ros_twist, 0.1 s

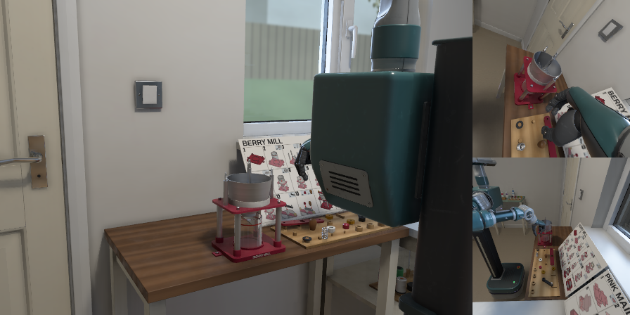R 444 -186 199, 1 2 -100, 61 79 2, 29, tips 15 25 124, 24 69 126, 6 69 125, -10 40 66, -22 39 60. Base. Camera -410 549 445, 86 -49 -18, -49 -87 2

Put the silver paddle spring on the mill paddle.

twist: {linear: {x: -0.032, y: -0.109, z: -0.187}, angular: {x: -0.02, y: 0.05, z: 0.03}}
gripper: {position: 0.029}
thumb: {thumb_x: 0.000, thumb_y: 0.000, thumb_z: 0.000}
index: {index_x: 0.000, index_y: 0.000, index_z: 0.000}
middle: {middle_x: 0.000, middle_y: 0.000, middle_z: 0.000}
ring: {ring_x: 0.000, ring_y: 0.000, ring_z: 0.000}
little: {little_x: 0.000, little_y: 0.000, little_z: 0.000}
cmd_vel: {linear: {x: 0.000, y: 0.000}, angular: {z: 0.00}}
